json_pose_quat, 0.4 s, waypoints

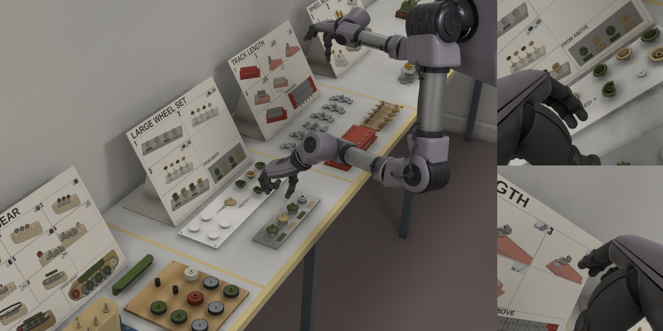R 759 -149 239, 34 -5 -94, 94 -6 34, 96, tips 15 -12 123, 26 105 124, 5 106 125, -16 106 122, -40 102 103. L 362 388 79, 5 4 -100, -91 -41 -6, 42, tips 15 -19 124, 23 -75 125, 5 -75 125, -11 -40 66, -27 -38 59. Base. Camera -899 1566 1274, 64 -54 -54, -64 -77 1
{"right": {"position": [0.759, -0.149, 0.239], "rotation": [0.134, 0.721, 0.671, 0.108], "gripper": 0.096, "thumb": [0.015, -0.012, 0.123], "index": [0.026, 0.105, 0.124], "middle": [0.005, 0.106, 0.125], "ring": [-0.016, 0.106, 0.122], "little": [-0.040, 0.102, 0.103]}, "left": {"position": [0.362, 0.388, 0.079], "rotation": [0.031, -0.839, 0.543, -0.007], "gripper": 0.042, "thumb": [0.015, -0.019, 0.124], "index": [0.023, -0.075, 0.125], "middle": [0.005, -0.075, 0.125], "ring": [-0.011, -0.040, 0.066], "little": [-0.027, -0.038, 0.059]}, "base": [0.000, 0.000, 0.000]}

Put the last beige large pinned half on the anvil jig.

{"right": {"position": [0.760, -0.148, 0.239]}, "left": {"position": [0.479, 0.474, 0.066], "rotation": [0.018, -0.816, 0.578, -0.011], "index": [0.023, -0.076, 0.125], "little": [-0.027, -0.037, 0.059]}}
